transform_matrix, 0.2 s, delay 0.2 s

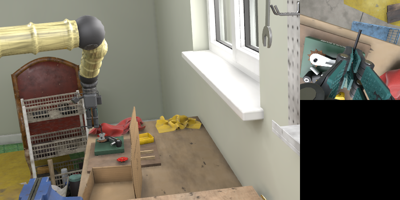R 732 47 123, -2 3 -100, 47 88 2, 3. Base. Camera -84 -1774 720, 51 82 -25, 83 -54 -9
matrix: -0.881 0.474 -0.015 0.732 0.473 0.881 0.030 0.047 0.028 0.019 -0.999 0.123; gripper: 0.003
base: 0.000 0.000 0.000

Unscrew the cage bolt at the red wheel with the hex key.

matrix: -0.312 0.950 0.016 0.751 0.950 0.312 0.030 0.064 0.023 0.024 -0.999 0.123; gripper: 0.000
